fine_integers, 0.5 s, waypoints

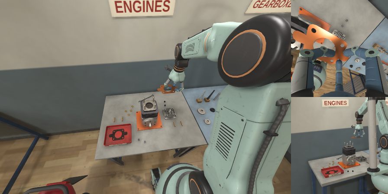R 485 -53 276, 0 -1 -100, -2 -100 1, 25, tips 0 -20 132, 18 9 132, -19 9 133. Base. Head -8 50. Camera 47 199 744, 64 -9 -77, -14 -99 0
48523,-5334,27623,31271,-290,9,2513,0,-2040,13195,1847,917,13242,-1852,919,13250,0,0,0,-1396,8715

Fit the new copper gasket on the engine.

41748,8082,27209,31357,-297,-57,1018,0,-395,11998,-654,-370,11159,653,-363,11168,11,-12,-1,-1393,8709
